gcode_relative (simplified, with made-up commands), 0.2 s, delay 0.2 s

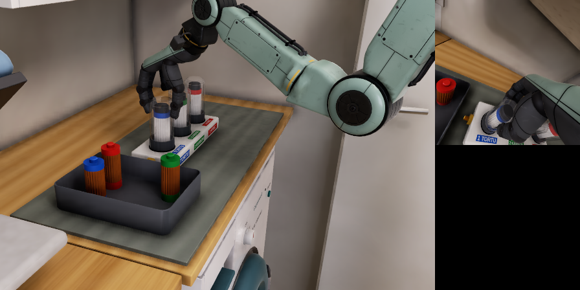R 668 58 144, 0 1 -100, 100 8 0, 46, tips 17 22 149, 31 88 150, 8 87 149, -14 52 67. Camera -35 692 474, 59 -70 -41, -75 -66 4

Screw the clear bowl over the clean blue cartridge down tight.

G91 G1 X-0.6 Y0.1 Z-0.2 A0.1 B0.0 C-10.2 S31.7
